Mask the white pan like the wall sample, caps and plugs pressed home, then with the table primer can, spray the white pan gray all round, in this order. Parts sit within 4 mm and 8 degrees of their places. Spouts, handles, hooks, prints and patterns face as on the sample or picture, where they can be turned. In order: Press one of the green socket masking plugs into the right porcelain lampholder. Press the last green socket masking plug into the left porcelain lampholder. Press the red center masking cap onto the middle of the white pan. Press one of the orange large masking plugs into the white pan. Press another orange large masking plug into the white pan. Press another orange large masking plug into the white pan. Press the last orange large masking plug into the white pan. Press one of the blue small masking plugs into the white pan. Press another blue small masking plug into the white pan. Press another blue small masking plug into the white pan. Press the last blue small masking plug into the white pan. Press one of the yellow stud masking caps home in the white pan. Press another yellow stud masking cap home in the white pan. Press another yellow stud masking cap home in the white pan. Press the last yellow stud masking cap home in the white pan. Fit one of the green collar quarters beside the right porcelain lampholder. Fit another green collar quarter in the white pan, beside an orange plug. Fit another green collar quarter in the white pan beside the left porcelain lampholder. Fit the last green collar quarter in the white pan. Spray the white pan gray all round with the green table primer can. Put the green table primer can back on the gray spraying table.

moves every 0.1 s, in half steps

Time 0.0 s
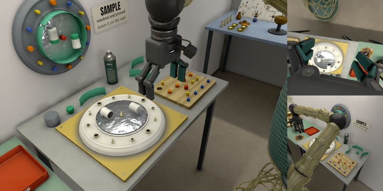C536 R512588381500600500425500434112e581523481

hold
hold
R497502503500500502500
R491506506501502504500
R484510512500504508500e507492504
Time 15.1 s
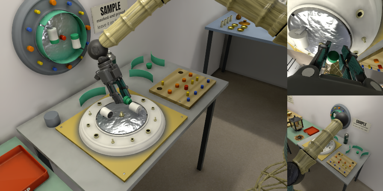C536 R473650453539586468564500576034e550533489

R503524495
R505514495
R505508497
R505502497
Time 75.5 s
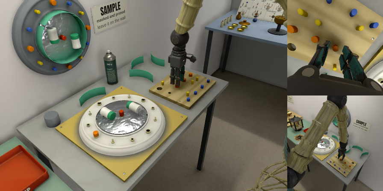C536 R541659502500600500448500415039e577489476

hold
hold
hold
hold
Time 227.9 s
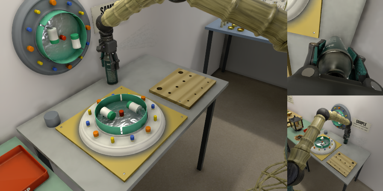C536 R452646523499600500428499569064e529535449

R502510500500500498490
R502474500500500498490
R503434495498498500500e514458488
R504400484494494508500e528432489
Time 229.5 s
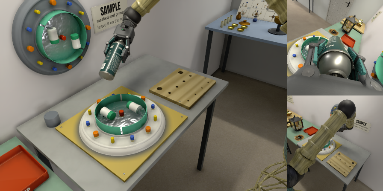C536 R469607471470541414405488528064e576506494

R537502400447476517500
R532508416457482511500e488568542
R538508437473486507500e491542523
R552504462487486507500e508512515
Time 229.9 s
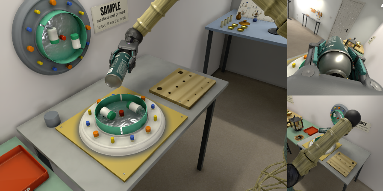C536 R477609453480511403403486518064e575519504

R563498480498486507500
R566500485501486506500
R564502482503486505500
R563502478503484505500
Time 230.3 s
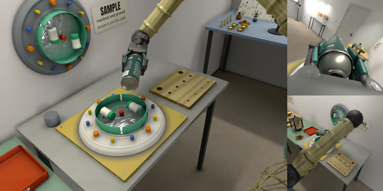C536 R490609449489511401402482509064e580517506

R562502476503484505500
R561504472503484505500
R561504470505484505500
R558504469505484503500e505478486
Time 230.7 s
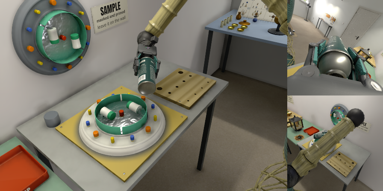C536 R501610445499513401402478498064e584513506

R556506467507484502500
R553506464507482502500
R553506464507482502500
R550508463507484502500
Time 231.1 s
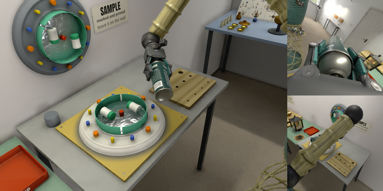C536 R514612437512520403404476484064e584508503

R548508461509484502500
R543506458508484500500
R541508457508486500500
R539508457508486500500
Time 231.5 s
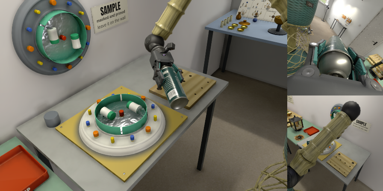C536 R524614428522526406407477472064e582503497

R537508458508486500500
R532508455508486500500
R528508454510486500500
R526506454510488498500
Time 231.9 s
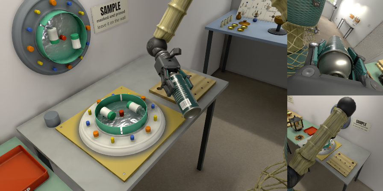C536 R530616420530532410410479462064e579499490

R521506453508490498500
R519506452508490498500
R515508453510490498500
R513506451509490496500
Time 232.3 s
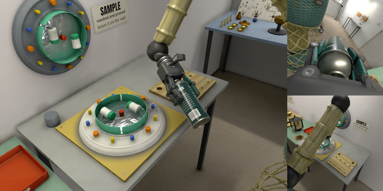C536 R535619408539539416414484452064e573495481

R510506450507492496500e468488448
R506506451508492498500e470488448
R500504452507494496500
R497504453507494496500
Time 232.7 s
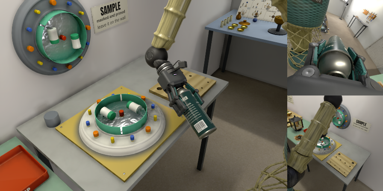C536 R536620397545543422416490446064e567493469

R495504454507494496500
R492504452507496496500
R490504451507498496500
R486504454507498496500
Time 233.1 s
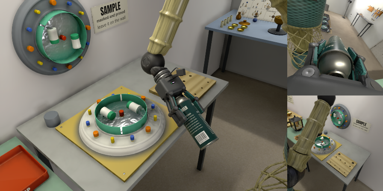C536 R535622387549546426418495443064e561492459

R483504455507498494500
R481504455505498495500
R476502454505500497500
R475502457505500497500
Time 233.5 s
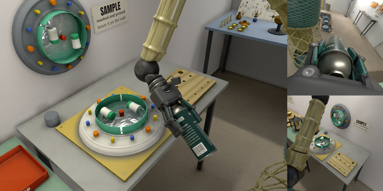C536 R530623377551548429419501442064e556493448

R471502458505500495500
R469502458503502495500
R466502461503502495500
R464500464503504497500e482510459
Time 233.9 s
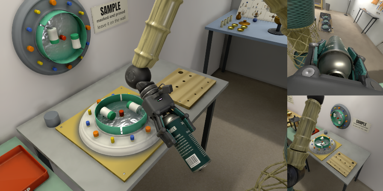C536 R524624369553549430419505442064e551495440

R462500464503504497500e482510461
R458500465503504497500
R457502468503506495500
R455500470503506495500
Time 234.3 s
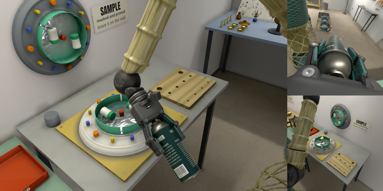C536 R514624360552550431417510445064e547497432

R453500470501506498500
R450500473501506498500
R449500476501508498500
R447500478501508498500
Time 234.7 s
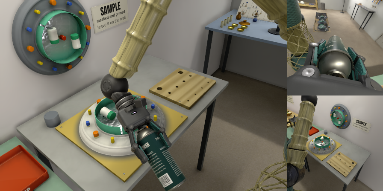C536 R504625354550550429415513449064e543501427

R448498480500508498500
R446498483500510498500
R460500487500508498500
R480500495
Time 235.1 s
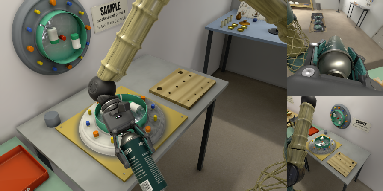C536 R493625351547550427412514454064e539506424

hold
hold
hold
hold
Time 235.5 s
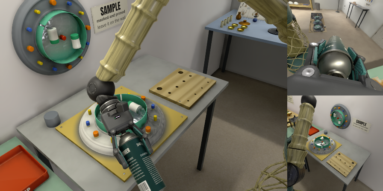C536 R492625351546550426412514454064e539506425

R476496496500504498500
R452496491500508498500e487518489
R442500492500510498500
R441500494500512498500
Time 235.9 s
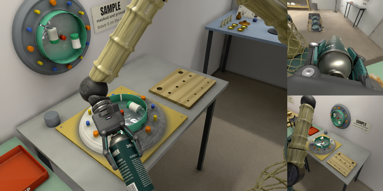C536 R484625349543549425410515458064e537509423

R442498498500512498500
R442496500498512500500
R441498502498512500500
R440498507498514500500
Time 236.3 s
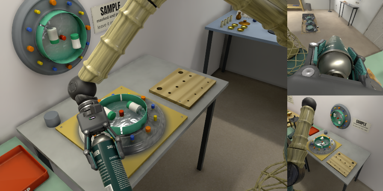C536 R471625349537549421407515466064e533515423

R443498510498514500500
R441496513498514500500
R442496515498514500500e490520500
R444496516498514500500e490518500
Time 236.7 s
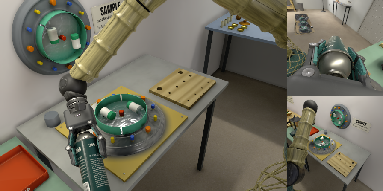C536 R458625352529548417404515476064e531520424

R445494518498514500500e490520509
R444494522499514502500e491520515
R447498526499514502500e492520516
R449496527498514500500
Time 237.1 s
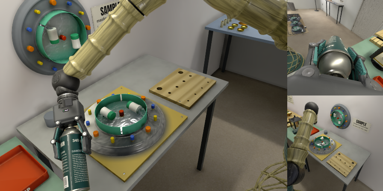C536 R446624356520548414402514485064e529524426

R450494529497514503500
R450494531497514503500
R453494534497514503500
R455494536499514502500
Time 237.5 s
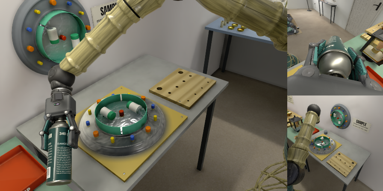C536 R435623363510546412401512495064e527528430

R458494537499514502500
R460492539496514501500
R461492543496514501500
R464492544497514503500
